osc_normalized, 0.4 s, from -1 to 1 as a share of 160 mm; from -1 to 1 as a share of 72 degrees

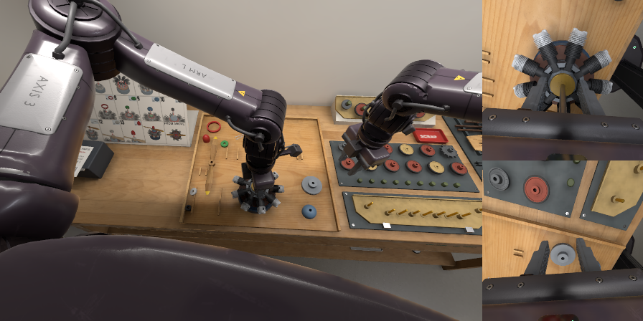R 501 -219 121, 0 1 -100, -87 -50 -1, 40. L 392 26 93, 1 -2 -100, -92 -39 0, 47. Base. Head 13 58. Camera 124 14 649, 52 12 -85, 23 -97 0

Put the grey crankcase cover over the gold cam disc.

[-0.082, 0.175, -0.150, 0.000, 0.000, 0.000, 0.27, 0.008, 0.002, 0.233, 0.001, 0.001, 0.003, 0.15, 0.000, 0.000, 0.000, 0.000, 0.000]
